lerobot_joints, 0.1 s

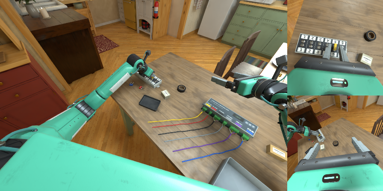R joints 26 44 -10 132 -128 67 17, 578 -226 268, 78 48 -39, 51 -86 -5, 110. L joints 44 23 -36 91 -138 73 3, 740 123 81, 54 -37 -75, -56 -83 0, 26. Torso joints 650. Camera 130 19 587, 62 17 -77, 26 -97 0
{"right_j1.pos": 26.1, "right_j2.pos": 43.9, "right_j3.pos": -10.3, "right_j4.pos": 132.2, "right_j5.pos": -128.3, "right_j6.pos": 67.3, "right_j7.pos": 16.7, "right_grip.pos": 100, "left_j1.pos": 43.8, "left_j2.pos": 22.8, "left_j3.pos": -35.7, "left_j4.pos": 91.0, "left_j5.pos": -138.0, "left_j6.pos": 73.1, "left_j7.pos": 2.5, "left_grip.pos": 24, "t1.pos": 650.5}

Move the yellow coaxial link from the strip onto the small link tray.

{"right_j1.pos": 26.1, "right_j2.pos": 43.9, "right_j3.pos": -10.2, "right_j4.pos": 132.2, "right_j5.pos": -128.3, "right_j6.pos": 67.3, "right_j7.pos": 16.7, "right_grip.pos": 100, "left_j1.pos": 43.5, "left_j2.pos": 21.7, "left_j3.pos": -36.4, "left_j4.pos": 88.4, "left_j5.pos": -138.8, "left_j6.pos": 70.8, "left_j7.pos": 1.7, "left_grip.pos": 24, "t1.pos": 650.5}
